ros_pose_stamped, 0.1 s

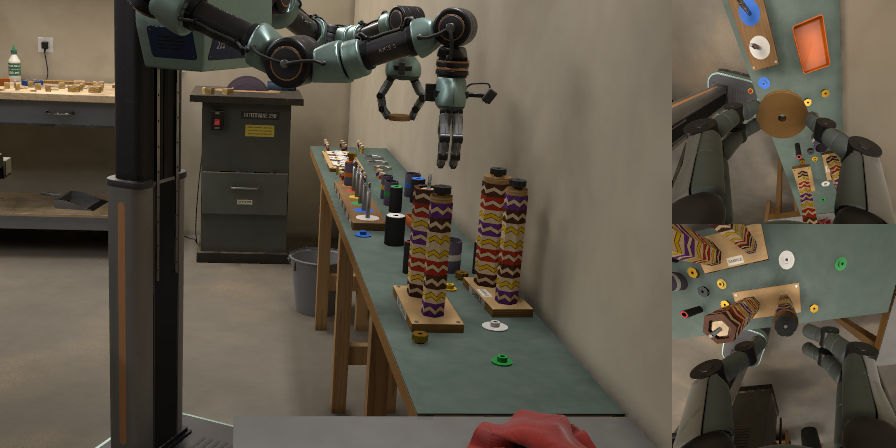R 676 -192 325, 0 0 -100, 40 -92 0, 40, tips 0 -29 145, 12 28 147, -12 28 147. L 387 397 324, -1 0 -100, 98 20 0, 47, tips 0 31 145, 12 -33 146, -12 -33 147. Base. Camera 1111 -1780 594, -37 90 -24, 92 39 5
right_pose: {position: {x: 0.6758, y: -0.1917, z: 0.3254}, orientation: {x: 0.979, y: 0.203, z: 0.000, w: 0.000}}
right_gripper: {position: 0.0399}
right_thumb: {thumb_x: 0.0000, thumb_y: -0.0288, thumb_z: 0.1455}
right_index: {index_x: 0.0115, index_y: 0.0282, index_z: 0.1467}
right_middle: {middle_x: -0.0115, middle_y: 0.0282, middle_z: 0.1468}
left_pose: {position: {x: 0.3868, y: 0.3967, z: 0.3237}, orientation: {x: -0.634, y: -0.774, z: 0.001, w: 0.002}}
left_gripper: {position: 0.0468}
left_thumb: {thumb_x: 0.0000, thumb_y: 0.0313, thumb_z: 0.1447}
left_index: {index_x: 0.0115, index_y: -0.0327, index_z: 0.1465}
left_middle: {middle_x: -0.0115, middle_y: -0.0325, middle_z: 0.1468}
base: {forward: 0.0000, left: 0.0000, turn_left: 0.000}

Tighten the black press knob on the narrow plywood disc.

right_pose: {position: {x: 0.6755, y: -0.1914, z: 0.3256}, orientation: {x: 0.979, y: 0.203, z: 0.000, w: 0.000}}
right_gripper: {position: 0.0406}
right_thumb: {thumb_x: 0.0000, thumb_y: -0.0284, thumb_z: 0.1456}
right_index: {index_x: 0.0115, index_y: 0.0280, index_z: 0.1470}
right_middle: {middle_x: -0.0115, middle_y: 0.0286, middle_z: 0.1462}
left_pose: {position: {x: 0.3860, y: 0.3966, z: 0.3233}, orientation: {x: -0.633, y: -0.774, z: 0.001, w: 0.002}}
left_gripper: {position: 0.0318}
left_thumb: {thumb_x: 0.0000, thumb_y: 0.0192, thumb_z: 0.1417}
left_index: {index_x: 0.0115, index_y: -0.0227, index_z: 0.1445}
left_middle: {middle_x: -0.0115, middle_y: -0.0235, middle_z: 0.1450}
base: {forward: 0.0008, left: -0.0016, turn_left: 0.000}
